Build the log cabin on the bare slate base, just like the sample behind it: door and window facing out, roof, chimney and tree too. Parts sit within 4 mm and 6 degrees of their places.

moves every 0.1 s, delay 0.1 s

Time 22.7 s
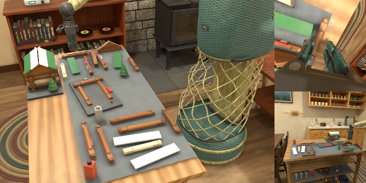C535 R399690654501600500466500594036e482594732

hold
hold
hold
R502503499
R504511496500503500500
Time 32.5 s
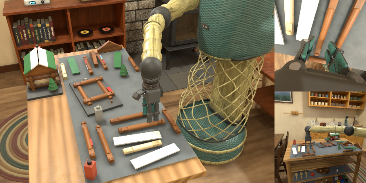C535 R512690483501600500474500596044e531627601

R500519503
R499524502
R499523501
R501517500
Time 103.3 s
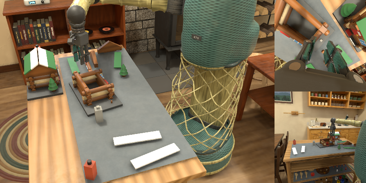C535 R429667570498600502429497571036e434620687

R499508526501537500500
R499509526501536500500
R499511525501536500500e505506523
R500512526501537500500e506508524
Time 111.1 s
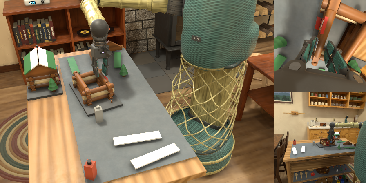C535 R452678559494600497410493457036e433623678

R504475462501503499516
R504487446501504498500
R504499438501505498500
R504503436501505499500e507501436
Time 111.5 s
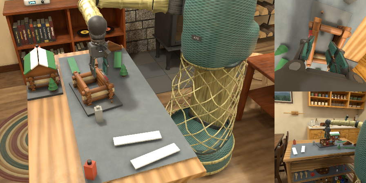C535 R453672541496600498408496461052e433620663

R504506436500505499500
R504509437500505499500
R504511439500505499500
R503512443500505499500
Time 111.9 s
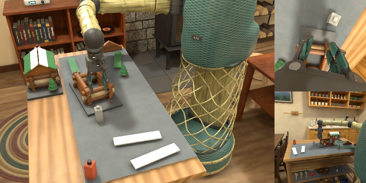C535 R454675514499600501405499468052e437620635

R502513454e516509457
R502513470499502500500
R501509485
R500503495
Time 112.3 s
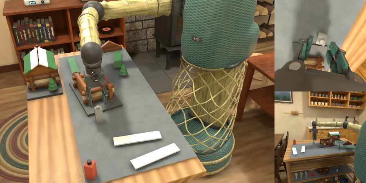C535 R454680496500600501404501473052e443623614

R500501500
hold
hold
R500509500
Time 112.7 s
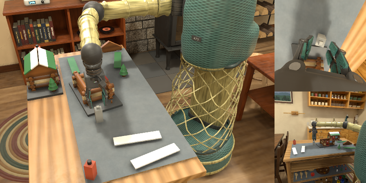C535 R454681496500600500404500473052e443623614

R501519500
R500524500
R500522500499500500500
R501517500
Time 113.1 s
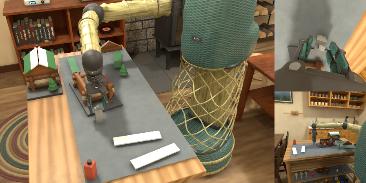C535 R454689495500600500404500473052e443626614

R501511500
R500505500
R500502500500500500472
hold
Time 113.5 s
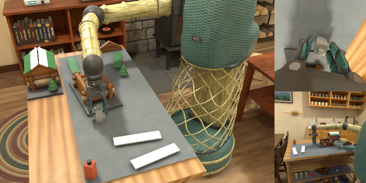C535 R454693496500600500404500473047e443629615

hold
hold
R501498500
R500490501
R499478502500500500490
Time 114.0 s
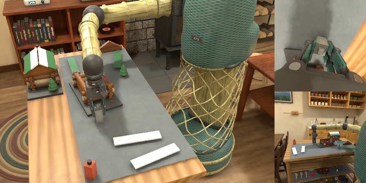C535 R454693496500600500404500473031e443628615

R498463508e497485507
R495453517500499500500e494480515
R490451530500498500500e489480530
R486456542501497500500
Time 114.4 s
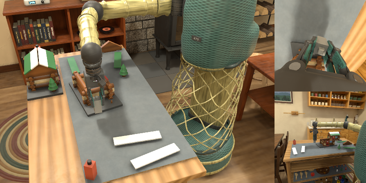C535 R453676501500600499404499472031e440620623

R482466551501496500500
R480475556501496499500
R479482559501496499500e487498557
R479488561501496500500
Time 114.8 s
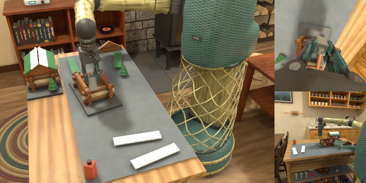C535 R445662524500600499406499466031e435616647

R479494561501496500500
R479497562501496500500
R479500562501496499500e499506560
R479505561501496499500e502509561
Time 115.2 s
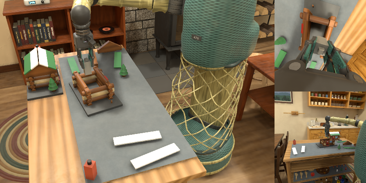C535 R438659548499600499408499461031e433616667

R479516557501496500500e504513556
R482527550501497500500
R490541529
R498549509
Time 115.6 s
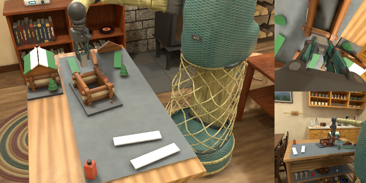C535 R429666573500600500410500456031e435621692

R501542499
R501527499
R501511501
hold
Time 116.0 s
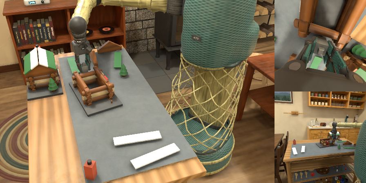C535 R429684576500600501410500456031e436626695

hold
hold
hold
hold
hold
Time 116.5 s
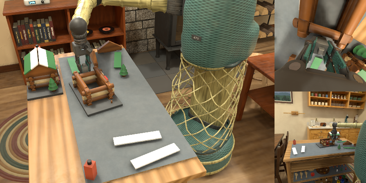C535 R429684576500600500410500456031e436626695

R501499499
hold
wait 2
R501501500
R501503500500499500500
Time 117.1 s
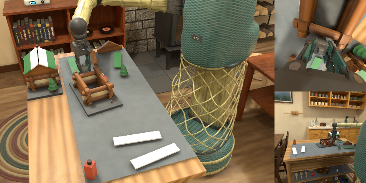C535 R429684576500600500410500456031e435626695

R501505500
R500505500
R500505500
R501505500
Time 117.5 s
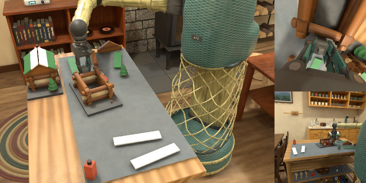C535 R429687576500600500410500455031e435626695

R501505500e500505501
R501505500
R501505500
R501503500
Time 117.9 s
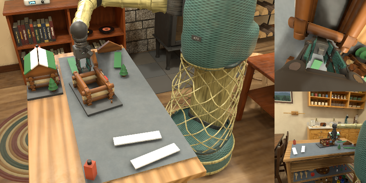C535 R429689576500600500410500456031e435628695

hold
hold
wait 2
R501500500500500500510
R501500500500500500506
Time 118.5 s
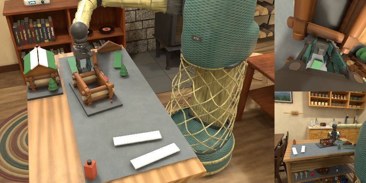C535 R429690576500600500410500456032e436628695

hold
hold
R500498499
R500489499
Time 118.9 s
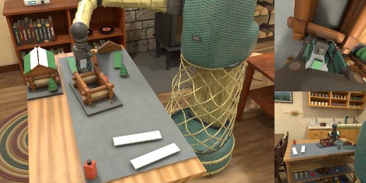C535 R429690576500600500410500456037e435628695

R501477500
R501461500
R505450501500500500532e500488499
R525461507
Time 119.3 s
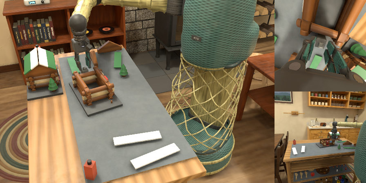C535 R430674576500600500410500456037e436624695

R547480514500499500500
R559499518501498500500
R562511519501498500500
R562520519e502508511
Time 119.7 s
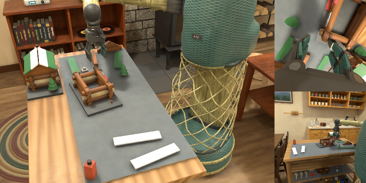C535 R453671583499600500411499454069e437622701

R560524519500499499500
R555528517
R548530514500499499500
R532528510
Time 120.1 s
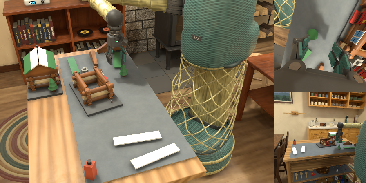C535 R476683589499600500412499453069e437626702

R517523505501499499500
R506513502
R502504500
hold
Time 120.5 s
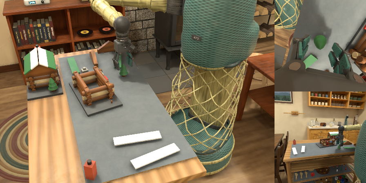C535 R481689591499600501412500452069e437627702

hold
hold
hold
R500500500
R500501500
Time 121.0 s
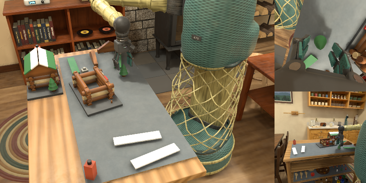C535 R481689591499600501412500452069e437627702

hold
hold
hold
R501509499
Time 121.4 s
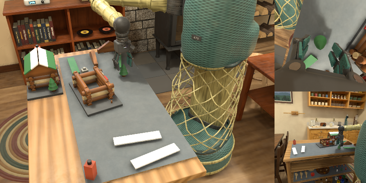C535 R481689591499600501412500452069e437627702

R501518499499500499500
R501523500
R501521500
R501517500
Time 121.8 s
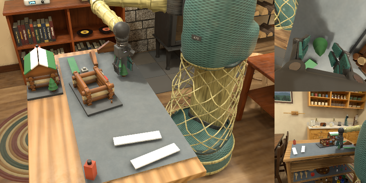C535 R481698591500600500412500452069e437630702

R501511499e500508500
R501505500
R500502500500500500472
hold
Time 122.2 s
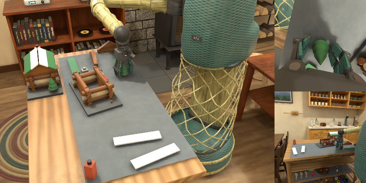C535 R481702590500600500412500452069e437632701

hold
hold
R500499500500500501491
hold
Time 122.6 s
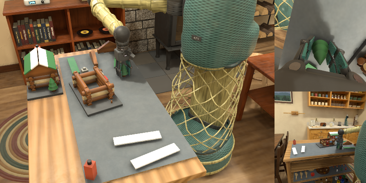C535 R481702590500600500412500452046e437632701

R501498500
R501492498
R499483494
R497475483
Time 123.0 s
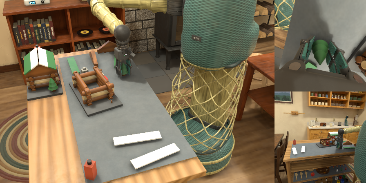C535 R481698589500600500412499452046e437631700

R496470471
R494468459501501500500e492490460
R492467452e493491453
R491469448500501500500
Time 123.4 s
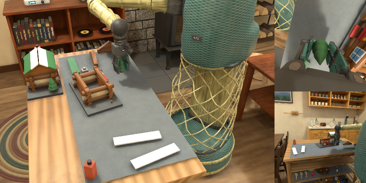C535 R477684573500600501412500453046e434626684

R491471446
R492474444499501501500
R492478444e502490449
R490483442499501500500e504495449
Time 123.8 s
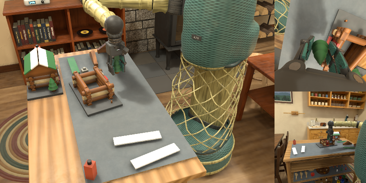C535 R473672549500600500411500454046e433620661

R490490442500502500500e506497449
R491507446
R493526453499501501500
R495541473
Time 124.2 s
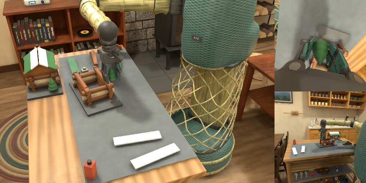C535 R468675525501600501410501456046e435621640

R498547490
R499539500e499520501
R500526501
R501513501
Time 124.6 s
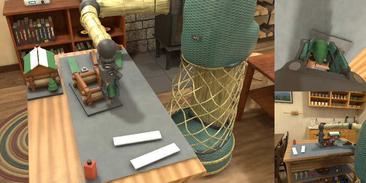C535 R467691522500600500410500456046e436628638

hold
hold
hold
R500500500
R500502500
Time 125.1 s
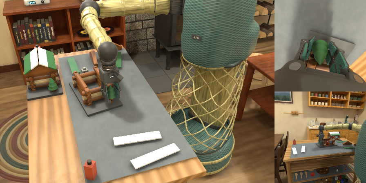C535 R467692522500600500410500456046e436629638

R500504500500500501500
R501506500
R501506500
R500505500
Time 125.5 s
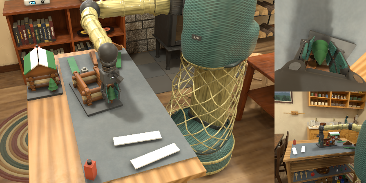C535 R467694523499600500410499456046e436629638

R500505500
R501505500
R500506500501500501500
R500505500
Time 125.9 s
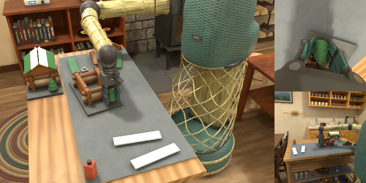C535 R467696523499600500410499456046e436630637

R500505500
R500504500
hold
hold
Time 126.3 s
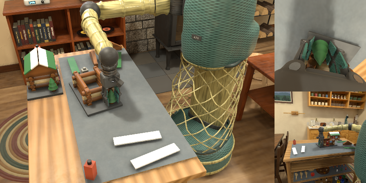C535 R467698523499600501410499456046e436631637

R500501500500500500515
hold
hold
R501499500
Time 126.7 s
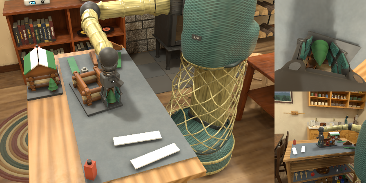C535 R467699523499600501410499456061e436631637

R501497500
R501490500
R501479500
R501464500e500486501
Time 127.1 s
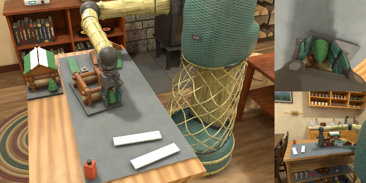C535 R467696523499600501410499456061e436628637

R501454503500501500500e499484505
R499454518500507500500
R496461536500512500500
R495475551500516500500
